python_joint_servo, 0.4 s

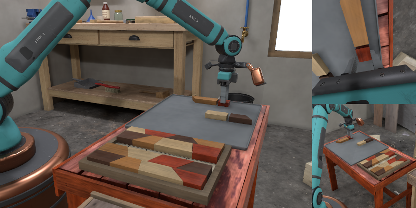R joints -36 39 83 0 58 40, 787 533 594, 0 0 -100, 6 100 0, 38. Camera 939 -603 926, -36 88 -30, 93 38 -1
arm.servo_j([-0.633, 0.679, 1.448, 0.000, 1.012, 0.692])
arm.gripper.move(0.038)

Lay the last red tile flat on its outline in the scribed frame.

arm.servo_j([-0.631, 0.649, 1.442, 0.000, 1.047, 0.690])
arm.gripper.move(0.028)
